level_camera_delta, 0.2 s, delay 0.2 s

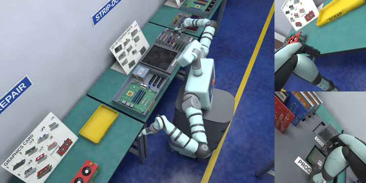R 310 1483 1789, -3 100 2, -87 -3 50, 24, tips 13 14 91, 13 64 92, 5 37 55. L -21 1398 653, 0 100 0, 98 0 18, 81, tips 13 10 103, 18 -89 104, 3 -90 105. Base. Camera 1511, -5 80 59, 100 6 0

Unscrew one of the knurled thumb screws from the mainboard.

R500498500500500500501t500499500i500501499m500500506 L500500500 B500500500
